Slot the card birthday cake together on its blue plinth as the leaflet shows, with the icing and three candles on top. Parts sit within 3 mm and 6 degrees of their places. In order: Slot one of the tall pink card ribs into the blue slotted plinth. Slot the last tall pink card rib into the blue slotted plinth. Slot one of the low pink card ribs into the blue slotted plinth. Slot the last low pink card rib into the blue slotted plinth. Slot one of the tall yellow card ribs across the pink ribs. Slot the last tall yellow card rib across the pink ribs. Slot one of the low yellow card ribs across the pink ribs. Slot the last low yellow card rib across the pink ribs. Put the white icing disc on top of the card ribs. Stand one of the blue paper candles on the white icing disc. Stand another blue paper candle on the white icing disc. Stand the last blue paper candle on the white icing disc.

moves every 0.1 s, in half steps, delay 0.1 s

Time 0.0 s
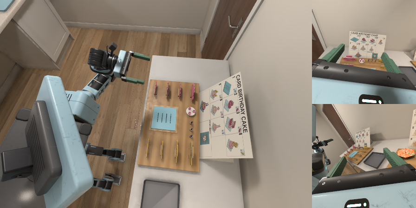C565 R440649165576508564562523425110e375718137 L488631351597516480479509403110e421691395

hold
B500501500
B500504500
B500508501
B500513501
B500517501
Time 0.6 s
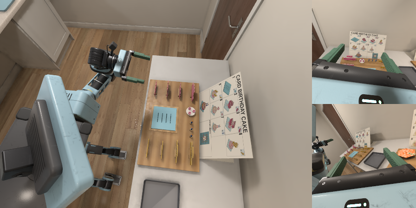C565 R441649166576507565562523425110e375718138 L488630353597516481479510403110e422691396

B499521501
B499524502
B499527503
B499530503
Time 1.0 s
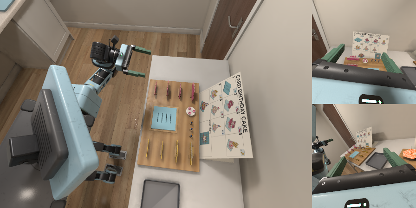C565 R443649177576507565562523425110e378718150 L489630364597516481479510403110e422691408

B499533502
B500535502
B500536503
B499537503
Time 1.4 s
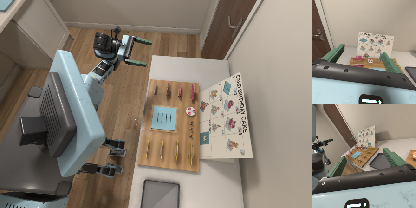C565 R445649189575507565563523425110e380718161 L490630377597516482480510402110e423691419

B499538503
B499539503
B499538503
B499537503
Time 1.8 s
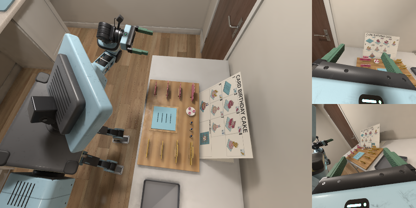C565 R448649209575508566563523426110e384718181 L491631396597516483481509402110e424691440

B499537503
B499535503
B499533503
B500531502
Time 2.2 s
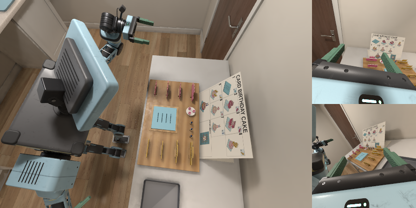C565 R451649225574508567564523427110e387718196 L492631413597516484482509402110e425691456

B500528502
B499524502
B499521502
B500517501
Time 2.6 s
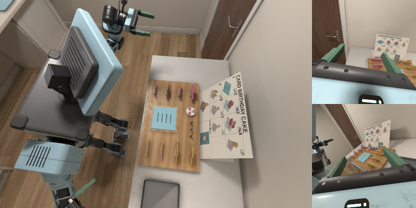C565 R453649237574508567565523427110e389718207 L493631425597516484483509402110e425691467

B500514501
B500510501
hold
hold
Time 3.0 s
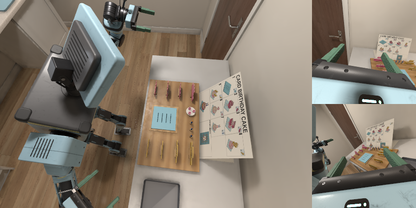C565 R454649242573508568565523427110e390718211 L494631431597516484483509402110e425691471

hold
hold
hold
hold
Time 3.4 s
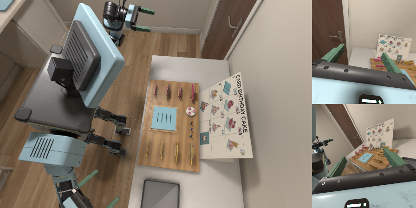C565 R454649241573507568565523427110e390718211 L493630430598516484483510402110e425691471

hold
hold
L505510488504506502497
L509522476506514506492
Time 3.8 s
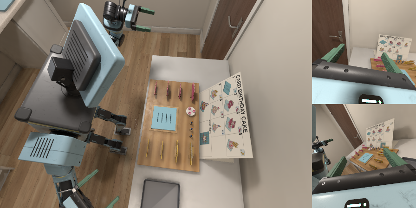C565 R454649242573508568565523427110e390718211 L494631429597517483481510402107e425691471

L515534463510524508500
L519542454512530512494
L520546451513532513500
L519546449514532512495
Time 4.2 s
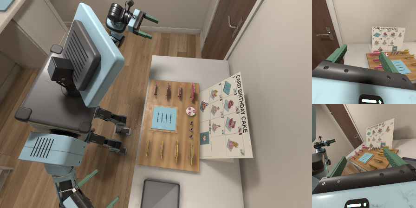C565 R454649242573508568565523427110e390718211 L498640420590526466461515409096e425692470

L517546450513532511500
L517546450512532512494
L517548450513532513500
L517548450514532512494
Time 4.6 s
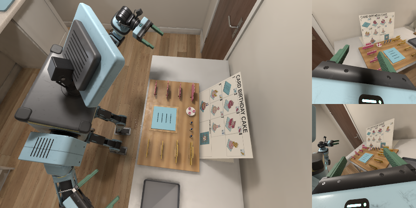C565 R454649242573508568565523427110e390718211 L502650410577538449440519423085e426690471

L518546452514532512500
L518546452514532512495
L515546451513532511500
L514544452512532512494
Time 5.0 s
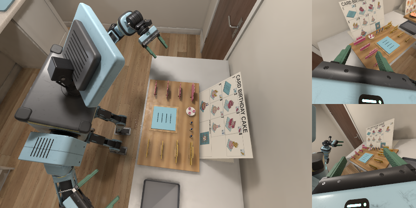C565 R454649242573508568565523427110e390718211 L506660399560551438422520441074e427680474

L511536461511526510500
L509528472509520507500e495394512
L505524476506518506500e482366506
L507524477507518508495e488344495
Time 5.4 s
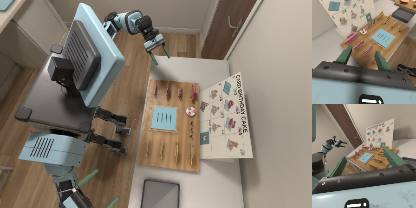C565 R454649242573508568565523427110e390718211 L508667392544559432411518457068e426656477

L511526475507518508500e510362478
L513532467510522508500e536396467
L514532464510524508494e554426461
L513538460511528510500
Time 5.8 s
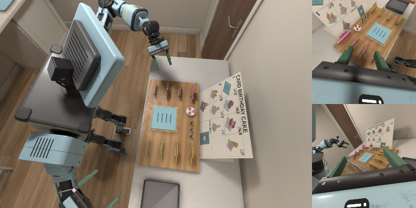C565 R454649242573508568565523427110e390718211 L510673387532565431406515470057e429635473

L514544457512530512495
L514546457514532512500
L515544459514532512495
L515542459512530512500
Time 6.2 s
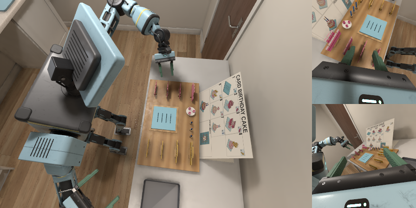C565 R454649242573508568565523427110e390718211 L514684377508574434400507496047e450625459

L514538464511526510497
L508528474507520508500
L505516485505512504500
L503508493
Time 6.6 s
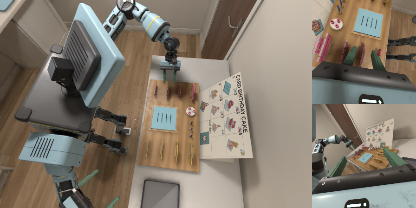C565 R454649242573508568565523427110e390718211 L516690371493578437401500511044e460624452

L501502497500502500500
hold
hold
hold
hold
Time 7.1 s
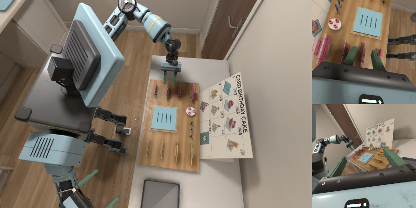C565 R454649242573508568565523427110e390718211 L516690371492578438401500513044e462624450

hold
L496514500500500500484
L493528500502498499473
L494538501
L496540500500498500493
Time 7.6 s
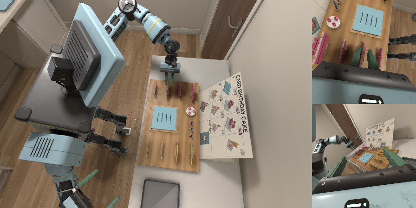C565 R454649242573508568565523427110e390718211 L515695371493579439401501512017e462626450

L498538501
L500532500
L500518500
hold
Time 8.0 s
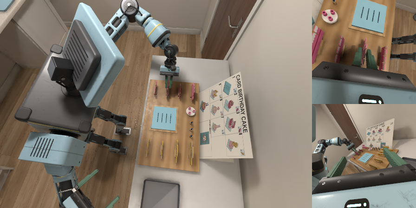C565 R454649242573508568565523427110e390718211 L515702371493578438401500511014e464628450

L500500500
L500500500502500499486
hold
hold
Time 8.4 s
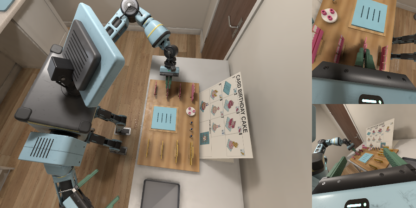C565 R454649242573508568565523427110e390718211 L515702371494579439401501511001e464628450

hold
L499488498
L498466497
L494458474
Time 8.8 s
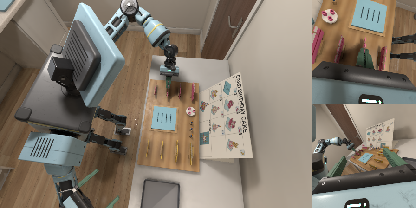C565 R454649242573508568565523427110e390718211 L514699370493579439401500511001e463627450

L487468438
L480484412
L476494400
L475498399e535490445
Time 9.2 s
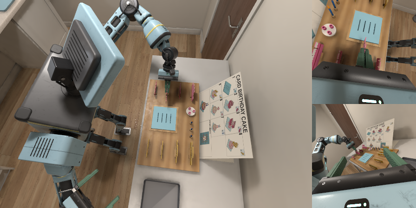C565 R454649242573508568565523427110e390718211 L511694354493579439401500511001e467620441

L476498400e538508450
L477498402e539516451
L478498404e539522449
L484502421e536534462
